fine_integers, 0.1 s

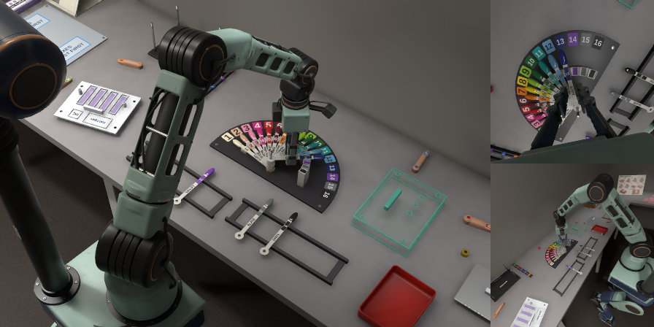R 555 69 71, 1 0 -100, -69 -72 0, 23. Base. Camera -277 -563 1238, 47 45 -76, 69 -72 0
55483,6933,7070,-29119,11718,-83,2311,0,0,0

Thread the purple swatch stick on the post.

55483,6933,7670,-29121,11717,-90,2308,1,8,0
